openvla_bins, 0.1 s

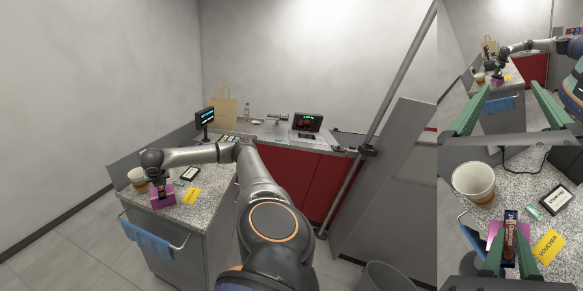R -246 162 618, -22 52 82, 92 -17 36, 21. L -392 206 74, 50 -23 83, 86 25 -45, 80. Camera 529, 0 -89 -45

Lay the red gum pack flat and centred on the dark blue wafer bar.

128 128 128 128 128 128 146 128 128 128 128 128 128 255
